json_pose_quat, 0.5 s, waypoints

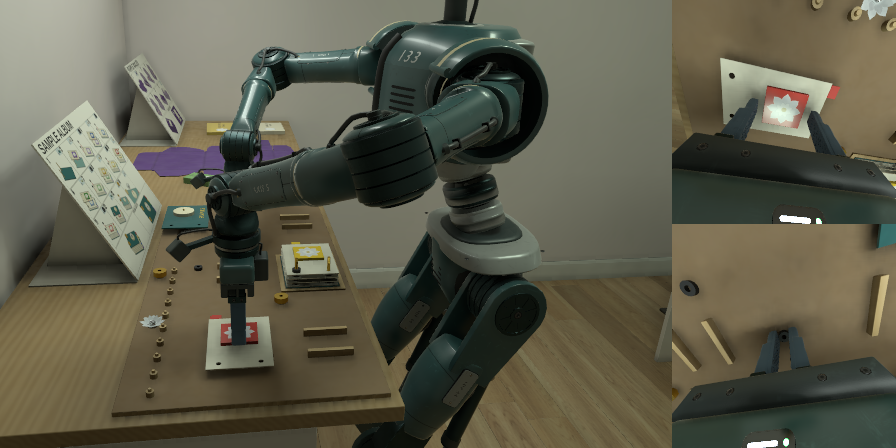R 399 -129 22, 1 0 -100, -2 -100 0, 15. L 410 230 44, 0 0 -100, -2 -100 0, 70. Base. Camera 414 1057 527, -17 -92 -36, -99 17 3
{"right": {"position": [0.399, -0.129, 0.022], "rotation": [0.000, -1.000, 0.012, -0.003], "gripper": 0.015}, "left": {"position": [0.410, 0.230, 0.044], "rotation": [0.002, 1.000, -0.010, 0.001], "gripper": 0.070}, "base": [0.000, 0.000, 0.000]}

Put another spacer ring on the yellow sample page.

{"right": {"position": [0.385, -0.111, 0.050], "gripper": 0.011}}
